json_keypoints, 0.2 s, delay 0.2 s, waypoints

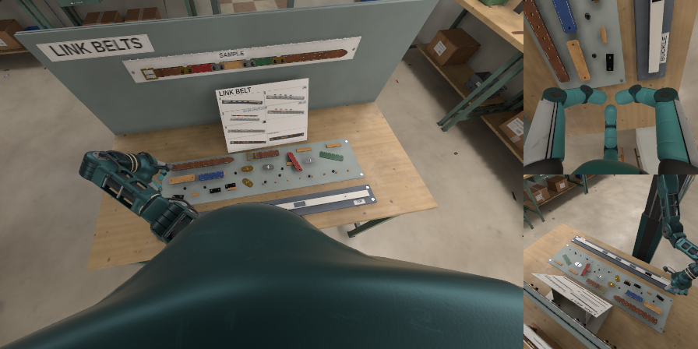R 467 332 168, 0 0 -100, -77 63 0, 15, tips 0 -16 136, 14 8 136, -14 8 136. Base. Head -8 62. Camera 93 -9 848, 46 -7 -89, -15 -99 0
{"arm": {"points": [467.0, 331.7, 287.7, 480.8, 320.7, 167.8, 453.5, 343.0, 167.7], "thumb": [0.0, -15.9, 136.2], "index": [13.9, 8.0, 136.0], "middle": [-13.6, 7.9, 136.3]}, "base": [0.0, 0.0, 0.000], "head": [-0.146, 1.089]}

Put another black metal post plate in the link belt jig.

{"arm": {"points": [466.8, 332.5, 263.2, 480.9, 320.9, 143.3, 453.6, 343.3, 143.1], "thumb": [0.0, -16.5, 136.3], "index": [13.9, 8.3, 135.9], "middle": [-13.7, 8.2, 136.5]}}
